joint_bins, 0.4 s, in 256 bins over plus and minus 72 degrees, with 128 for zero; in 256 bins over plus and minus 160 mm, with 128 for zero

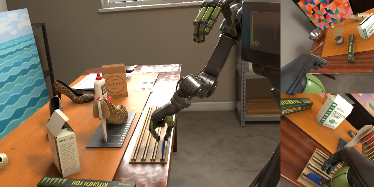R joints 30 4 -45 92 -15 -99 69, 509 -65 90, 4 -3 -100, 86 -50 6, 13, tips 15 32 124, 24 60 126, 6 61 126, -10 40 66, -21 39 59. L joints 115 50 -76 114 85 -98 63, 443 186 484, 0 0 -100, -100 0 0, 96, tips 15 12 123, 21 -106 124, 4 -106 125, -13 -107 122, -28 -104 102. Torso joints 455. Base. Camera 967 943 625, -34 -89 -31, -92 38 -8

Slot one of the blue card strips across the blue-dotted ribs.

127 128 127 127 126 129 130 36 128 128 128 128 128 128 128 128 128 128 128 128 128 128 128 128 128 128 128 128 128 128 255 128 128 128 128 128 128 128 128 128 128 128 128 128 128 128 128 128 128 128
